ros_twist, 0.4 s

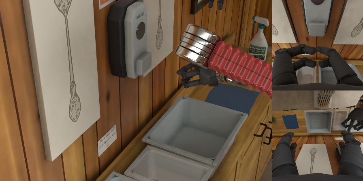R 444 -158 1548, 0 0 -100, 0 100 0, 126, tips 18 -74 147, 18 74 147, -18 74 147, -18 -74 147. L 496 77 1341, 97 -1 -26, -1 -100 0, 0, tips 0 1 147, 18 -12 108, -18 -11 108, -18 11 108. Camera -64 1363 2141, 42 -73 -53, -87 -49 -1

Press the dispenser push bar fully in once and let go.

right_twist: {linear: {x: 0.000, y: 0.000, z: 0.000}, angular: {x: 0.00, y: 0.00, z: 0.00}}
right_gripper: {position: 0.126}
right_thumb: {thumb_x: 0.000, thumb_y: 0.000, thumb_z: 0.000}
right_index: {index_x: 0.000, index_y: 0.000, index_z: 0.000}
right_middle: {middle_x: 0.000, middle_y: 0.000, middle_z: 0.000}
right_ring: {ring_x: 0.000, ring_y: 0.000, ring_z: 0.000}
left_twist: {linear: {x: -0.004, y: -0.001, z: -0.002}, angular: {x: 0.00, y: 0.00, z: 0.00}}
left_gripper: {position: 0.000}
left_thumb: {thumb_x: 0.000, thumb_y: 0.000, thumb_z: 0.000}
left_index: {index_x: 0.000, index_y: 0.000, index_z: 0.000}
left_middle: {middle_x: 0.000, middle_y: 0.000, middle_z: 0.000}
left_ring: {ring_x: 0.000, ring_y: 0.000, ring_z: 0.000}
